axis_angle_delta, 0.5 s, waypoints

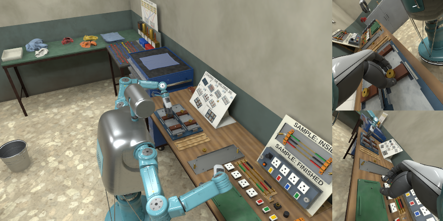R 391 -437 192, 15 21 -96, 55 79 26, 22, tips 15 29 124, 22 65 125, 4 65 125. L 451 343 66, 0 0 -100, -9 100 0, 31, tips 15 -23 124, 23 -70 126, 7 -70 126. Base. Camera -128 -1109 1198, 30 76 -57, 92 -39 -4

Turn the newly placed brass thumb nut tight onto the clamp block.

right position: 0.0 0.0 0.0; rotation: -0.86 0.50 -0.04 0.1; gripper: 2.2; thumb: 0.0 0.0 0.0; index: 0.0 0.0 0.0; middle: 0.0 0.0 0.0
left position: -0.1 -0.1 0.1; rotation: 0.00 -0.01 1.00 55.5; gripper: 3.2; thumb: 0.0 0.1 0.0; index: 0.0 0.0 0.0; middle: 0.0 -0.1 0.0
base: 0.0 0.0 0.0
